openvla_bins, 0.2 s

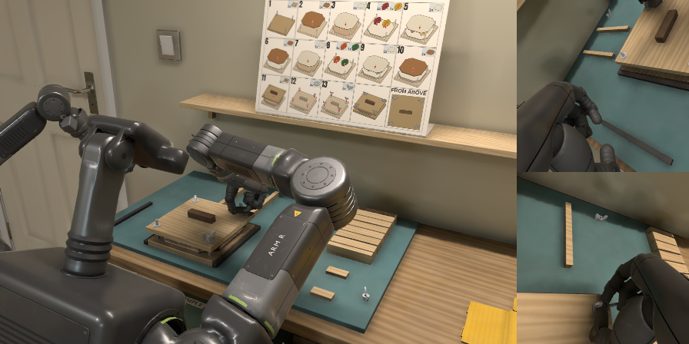R -31 99 1101, -5 91 41, 86 -17 48, 2, tips 17 34 106, 18 57 108, 7 45 63, -10 42 56, -22 42 51. L -350 12 1135, 1 92 39, -90 18 -39, 16, tips 17 -25 107, 17 -68 108, 6 -44 74, -9 -40 66, -21 -39 59. Base. Camera 578, -1 -92 -39

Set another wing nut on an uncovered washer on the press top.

128 130 129 128 128 128 0 128 128 128 128 128 128 128 128 128 128 128 128 128 128 128 128 128 128 128 128 128 42 128 128 128 128 128 128 128 128 128 128 128 128 128 128 128 128 128 128
